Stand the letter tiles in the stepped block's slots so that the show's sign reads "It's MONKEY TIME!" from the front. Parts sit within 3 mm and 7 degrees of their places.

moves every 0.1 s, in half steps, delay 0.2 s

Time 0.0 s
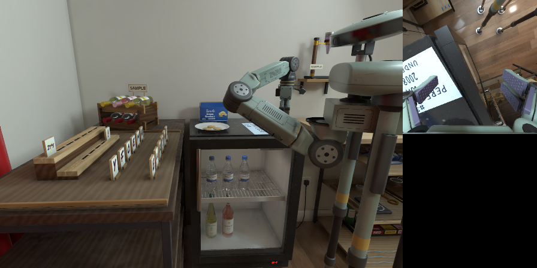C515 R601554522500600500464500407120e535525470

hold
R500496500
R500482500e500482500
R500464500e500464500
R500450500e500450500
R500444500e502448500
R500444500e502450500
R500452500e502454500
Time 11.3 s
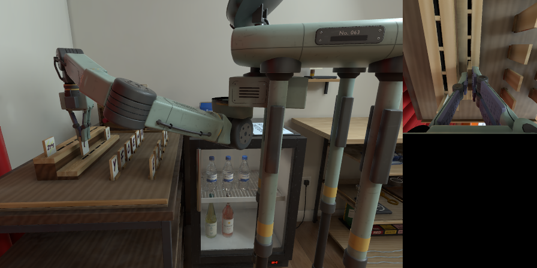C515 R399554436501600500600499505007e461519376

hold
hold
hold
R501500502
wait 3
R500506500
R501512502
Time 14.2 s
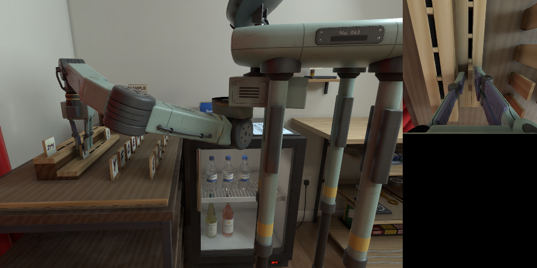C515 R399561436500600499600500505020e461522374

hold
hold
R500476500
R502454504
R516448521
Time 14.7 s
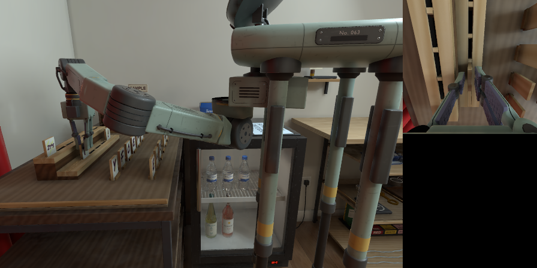C515 R399561436500600499600500505020e461522374

R533460539
R548470560
R559478571
R567486582502502499500
R573492588
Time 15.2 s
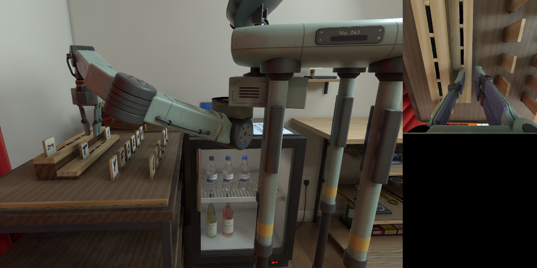C515 R406550445500600499600500505020e461516378

R573498590
R575500589
R575504589
R575506589
R573510588
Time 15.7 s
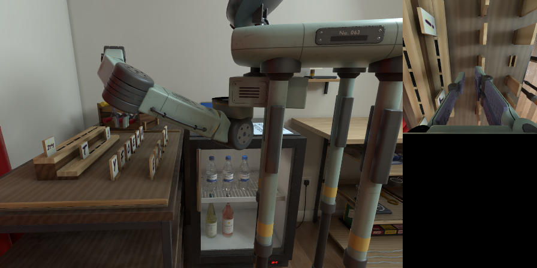C515 R425549468500600500600500504020e458511385

R574510592e464502565
R573510588e464508567
R573512588e467504574
R571514585e466512580
R566514580e468514581
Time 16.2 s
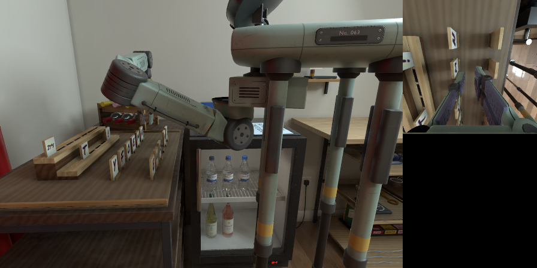C515 R444551490500600500600500504020e451508400

R555514568e481506570
R544512551
R527510529
R508510511
hold
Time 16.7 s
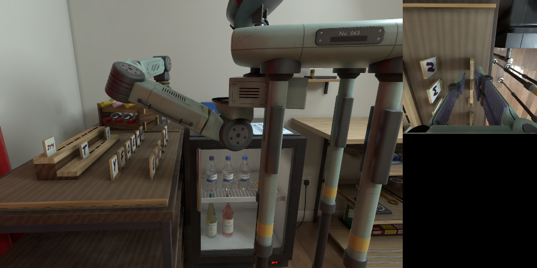C515 R459555508500600500600500504020e445509420

hold
hold
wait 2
R499516498
R499532498
R499538498
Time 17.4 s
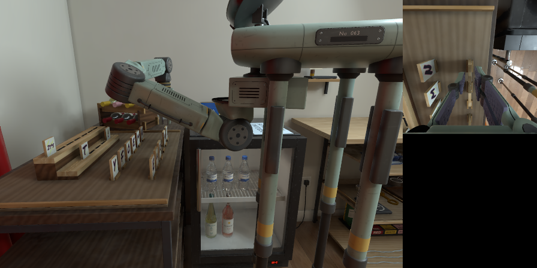C515 R459555508500600500600500504020e445509420

R500532500500500500480
R500522500
R501512502
hold
hold
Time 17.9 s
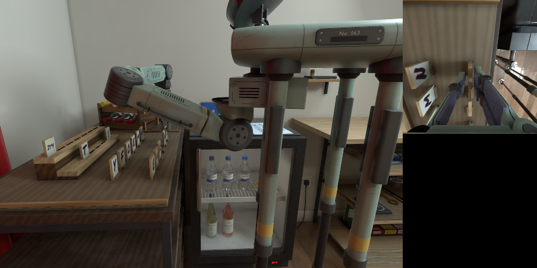C515 R459563508500600500600500504011e443512419

hold
hold
hold
R500478500
R495454496
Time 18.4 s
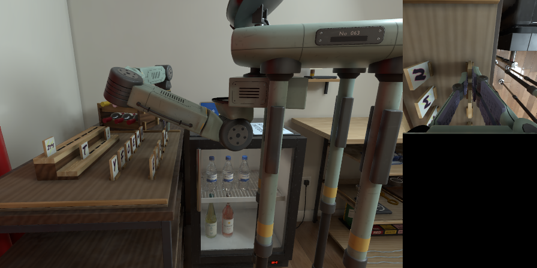C515 R459563508500600500600500504007e443512420

R480440479
R460444460
R443450440
R432454430
R423462421
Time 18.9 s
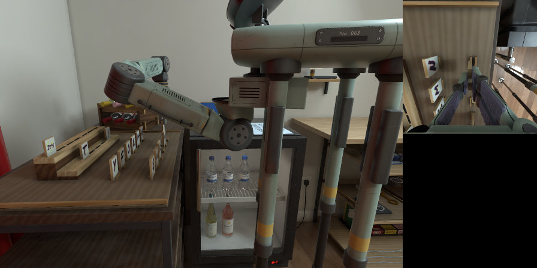C515 R455553504500600500600500504007e445510416

R418470419
R418480419
R418490419
R415502419
R413512419e519512451
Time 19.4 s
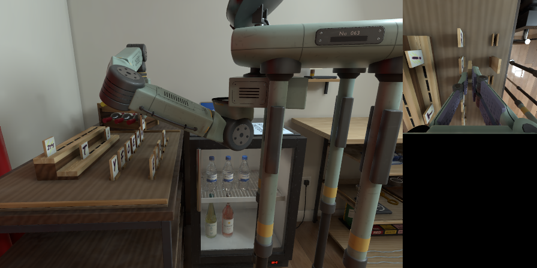C515 R436544485501600501600499504007e449512400

R416518420e524500455
R417522422499500503500e519508460
R417528422e511520467
R419532426
R429532436
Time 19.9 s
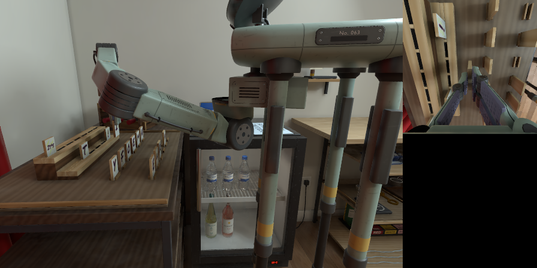C515 R414547465500600500600500504007e453515388

R443528449e505506488
R466522471e509492491
R487514489e511484494
R501508502e505492497
Re503494501
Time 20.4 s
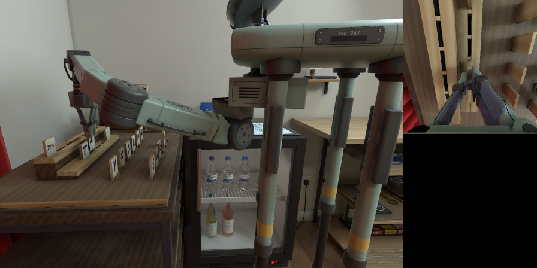C515 R398554450500600500600500504007e455519384

hold
hold
R500504500
R501512502
R501520502
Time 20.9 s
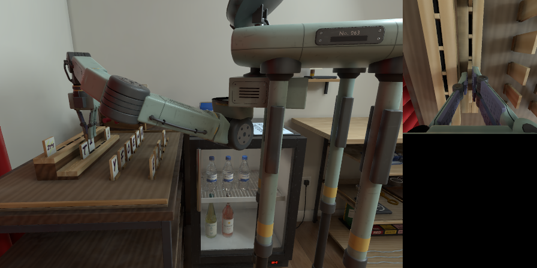C515 R398555450500600500600500504007e456517384

R500524500
R500522500
R500516500
R500508500
hold
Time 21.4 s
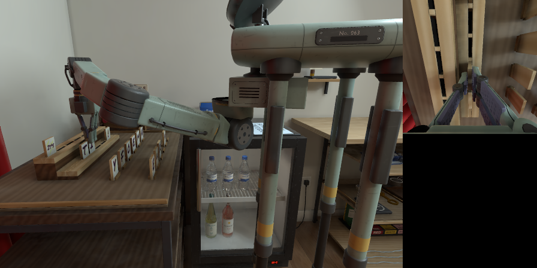C515 R398559450500600500600500504007e455520383

R500502500
hold
R500502500500500500513
hold
hold
hold
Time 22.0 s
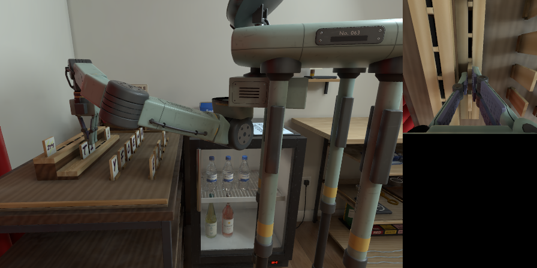C515 R398561450500600500600500504008e455520382

R500498500
hold
hold
hold
R500476500
R504454503
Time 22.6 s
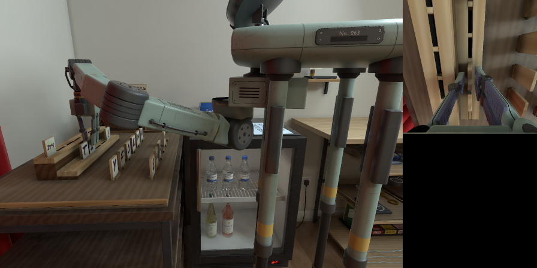C515 R398561450500600500600500504020e455520382

R524448514
R546460530
R569470544
R584480555
R594490561
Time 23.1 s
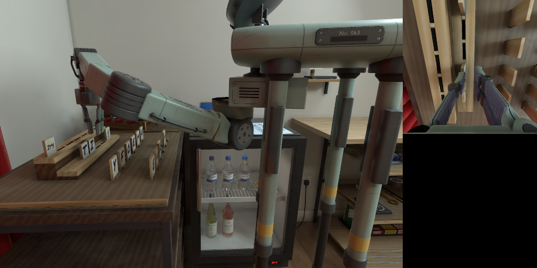C515 R404551454499600500600501504020e456515384

R598498563
R600504564
R598506563
R598510563
R599512562e473508535
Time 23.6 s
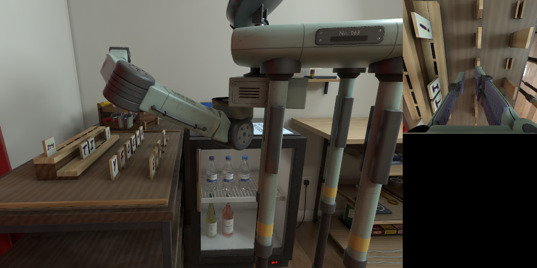C515 R429549469499600500600501504020e458510386

R597514561e469512539
R590516558e472504545
R578516551e471510547
R567516544e469518544
R536514524e480516527
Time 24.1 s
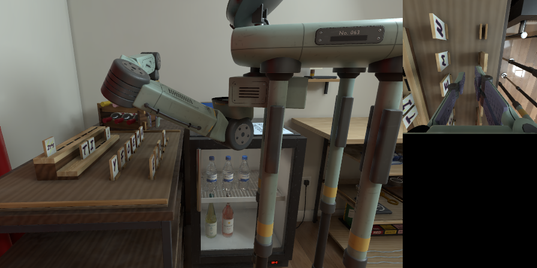C515 R453553484499600500600501504020e453509394

R515510510
R501506502
hold
hold
hold
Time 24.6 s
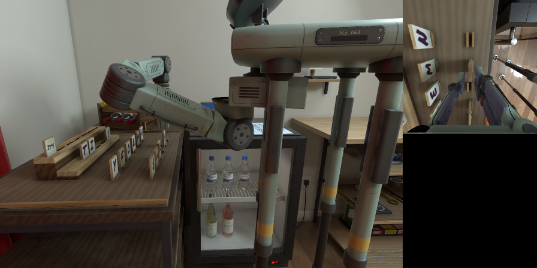C515 R459555489500600500600500504020e449511400

R500516500
R500532500
R502538499
R501532497500500500480
R500520500
R500512500
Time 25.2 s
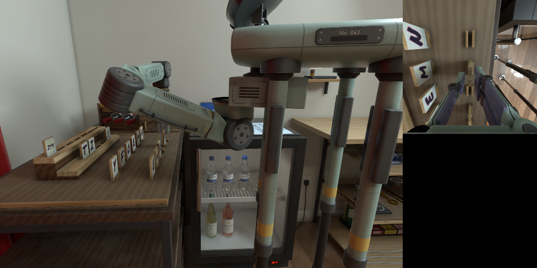C515 R459561489500600500600500504020e448513400

hold
hold
hold
hold
R500478500
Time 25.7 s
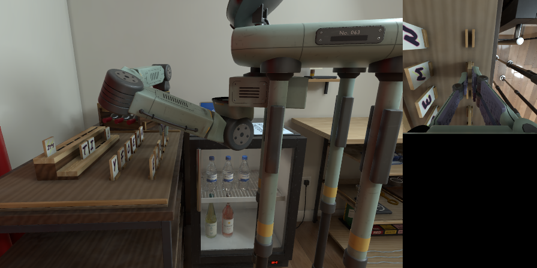C515 R459563489500600500600500504007e448514400

R495454498
R479440491
R458440482
R435444472
R421452468
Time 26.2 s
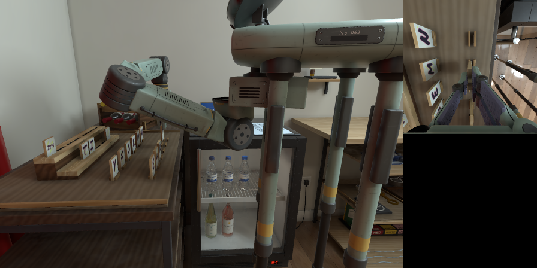C515 R457554488500600500600500504007e449512399

R408460463
R400470458
R397486456
R392498456
R390514457
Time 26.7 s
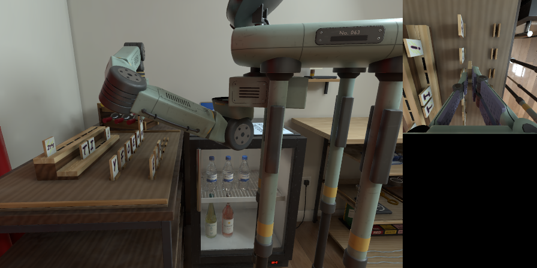C515 R435544478500600501600500504007e451513395

R394524459e503500494
R400532463e504496495
R406534464
R420536470
R438536477
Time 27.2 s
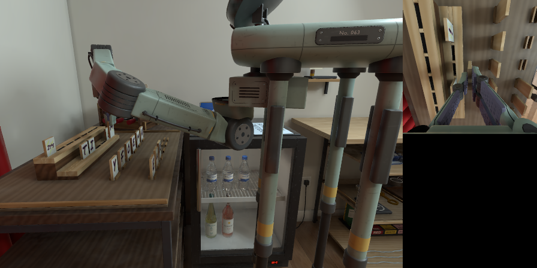C515 R409548468501600500600499504007e451515393

R467526489
R487516498
R498508501
hold
hold
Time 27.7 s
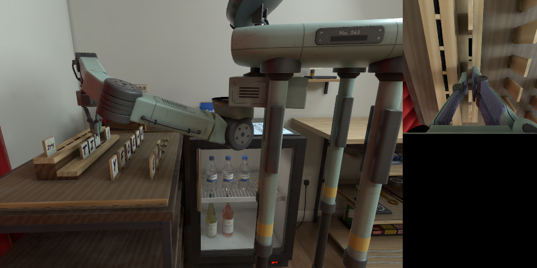C515 R398554464500600500600500504007e449519394

hold
R501506502
R501512502
R501520502
R500524500
R500524500
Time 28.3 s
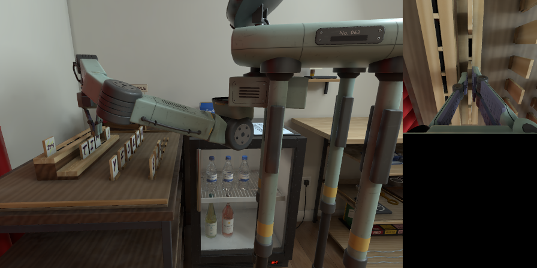C515 R398556464500600500600500504007e449520393

R500516500
R500508500
hold
hold
R500502500499498498513
hold
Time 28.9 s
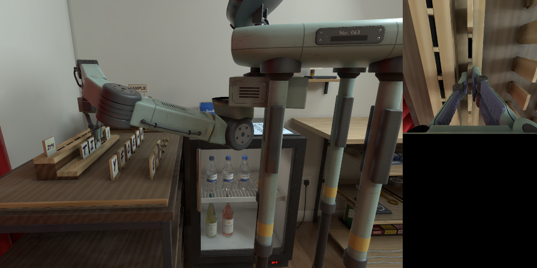C515 R398560464499600500600501504007e448522392

R500502500500500500500
hold
hold
hold
hold
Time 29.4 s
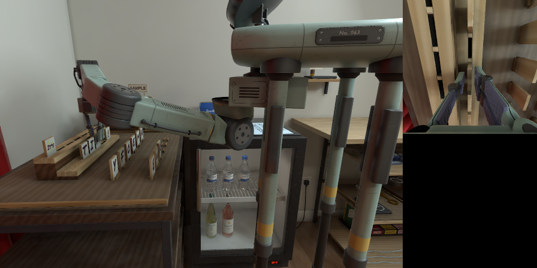C515 R398561464500600500600500504020e448522392

hold
hold
hold
hold
hold
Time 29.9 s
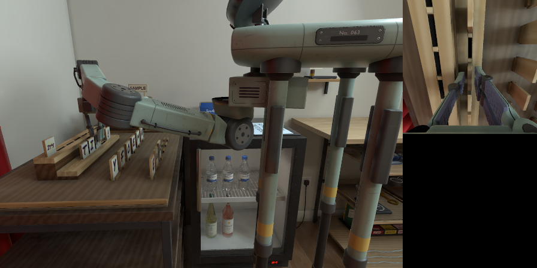C515 R398561464500600500600500504020e448522392

hold
hold
R500476500
R505454502
R525450505
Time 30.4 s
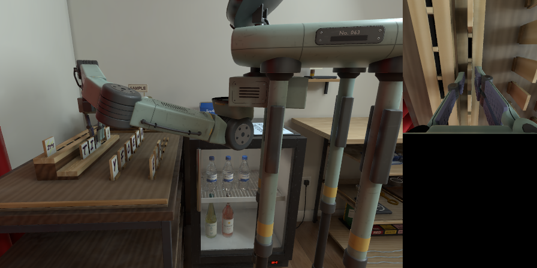C515 R398561464500600500600500504020e448522392

R551466506
R573482508
R590492511
R597504511
R597510511
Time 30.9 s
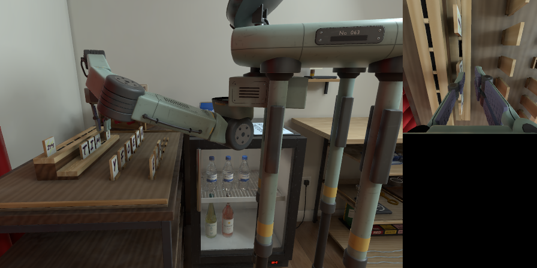C515 R407552465500600500600500504020e451517391

R587514510
R571516509
R542516507
R515512503
hold
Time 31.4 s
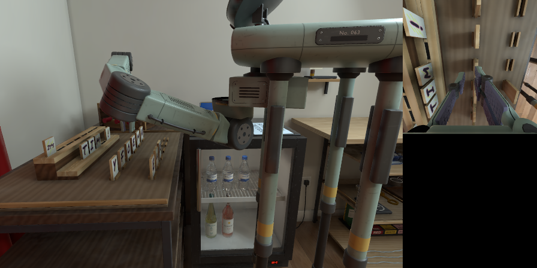C515 R429554468499600500600501504020e456516384

R500502500
hold
hold
R500516500
R502532499
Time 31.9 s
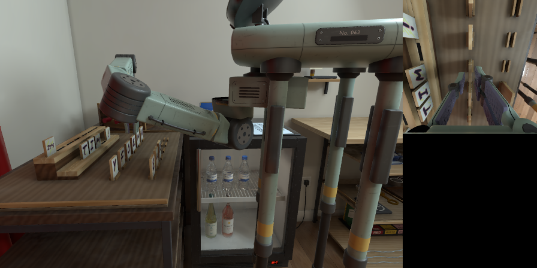C515 R431555468500600500600500504020e456516384

R502538499
R502532499500500500480
R500522500
R500512500
hold
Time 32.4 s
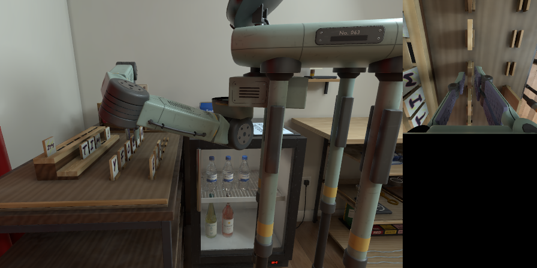C515 R432563468500600500600500504018e455519383

hold
hold
hold
hold
R500478500
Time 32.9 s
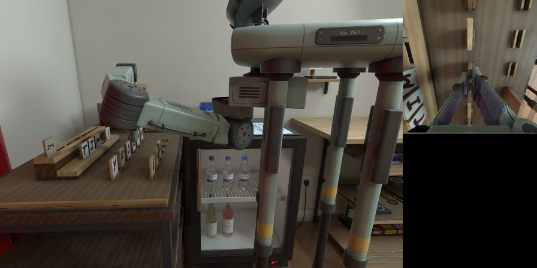C515 R432563468500600500600500504007e455520383

R494456501
R473452510
R446462522
R421476531
R407484534
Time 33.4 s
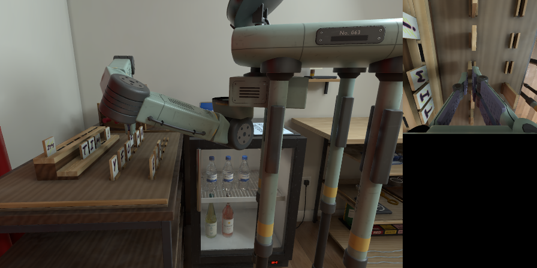C515 R428556469500600500600500504007e455517384

R402492533
R402498530
R413504520
R428508509
R455510501
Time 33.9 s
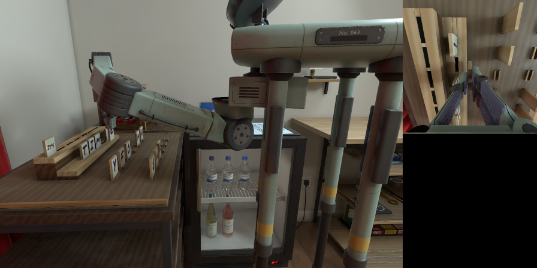C515 R403553478501600500600499504007e446516402

R482512501
hold
hold
hold
R500506500
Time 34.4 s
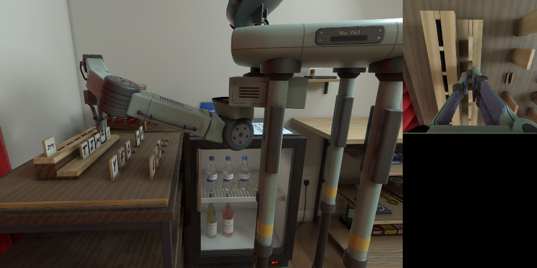C515 R397555478500600500600500504007e445518405

R501512502
R501522502
R500526500
R500524500
R500516500
R500508500
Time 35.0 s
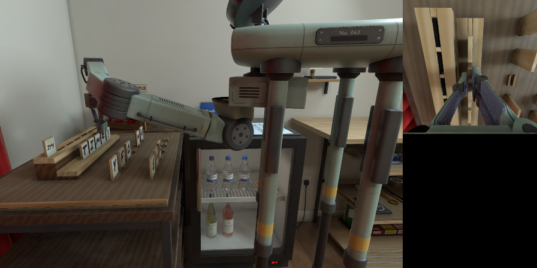C515 R397559478500600500600500504007e444520404

hold
hold
R500502500500500500513
hold
hold
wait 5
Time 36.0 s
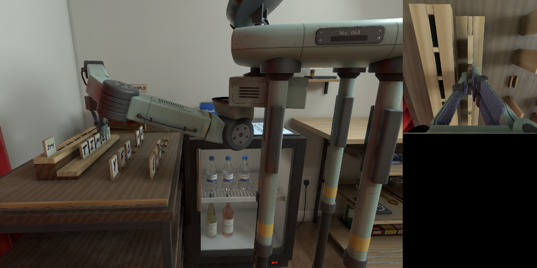C515 R397560478500600500600500504007e444520404

hold
hold
hold
hold
hold
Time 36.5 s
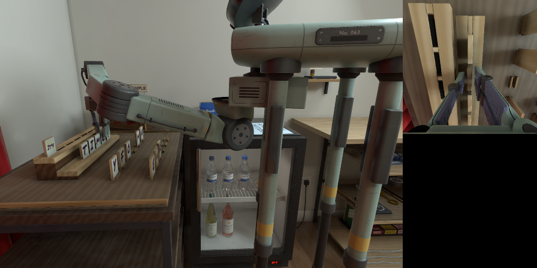C515 R397561478500600500600500504020e444520404

hold
hold
hold
hold
R500476500
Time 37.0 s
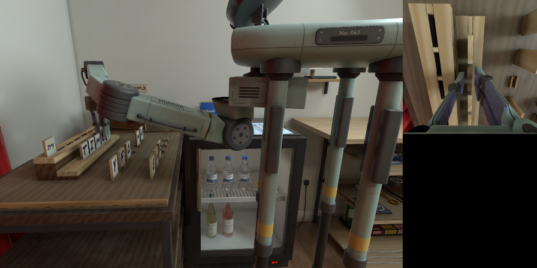C515 R397561478500600500600500504020e444520404

R503456501
R519450506
R537466510
R554478516
R567488519
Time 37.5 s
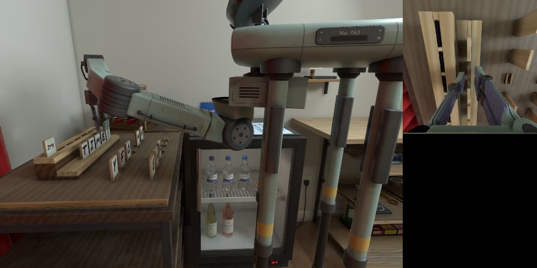C515 R399554479500600500600500504020e445517405

R576498523
R583504523
R582510522
R575512521
R565514519
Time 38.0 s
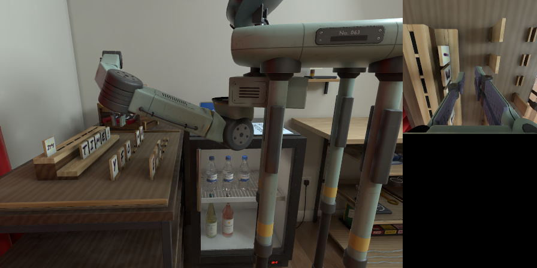C515 R416551484499600500600501504020e447514402

R551514515
R530514509
R511512503
hold
hold
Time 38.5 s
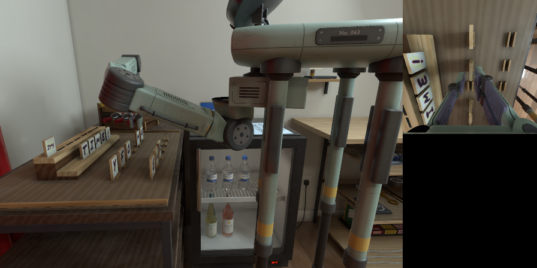C515 R431555488499600500600501504020e448513401

hold
R500516500
R499532498
R499538498
R499532498500500500480
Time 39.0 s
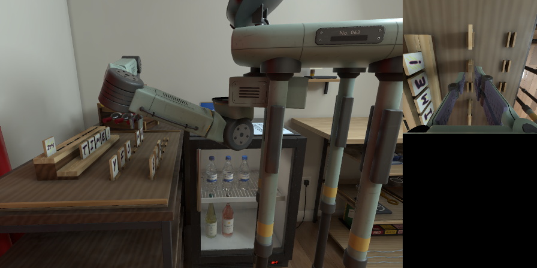C515 R431557488500600500600500504020e448515400

R500520500
R500512500
hold
hold
hold
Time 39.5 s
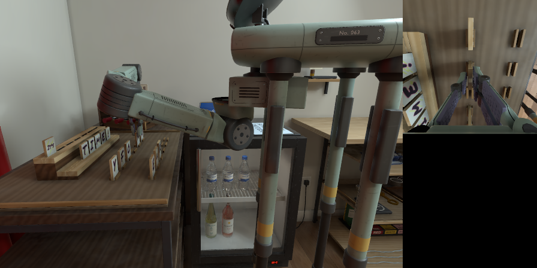C515 R431563488500600500600500504008e447517400

hold
R500478500
R497454495
R482440475
R462444450
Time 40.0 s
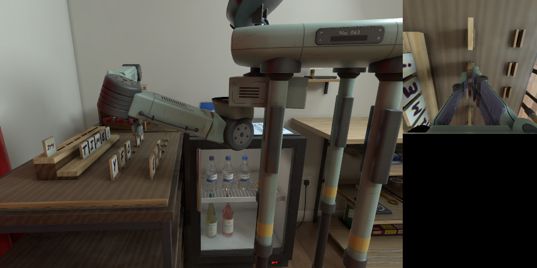C515 R431562487500600500600500504007e447516400

R446448429
R437452418
R434458411
R431466410
R431472410
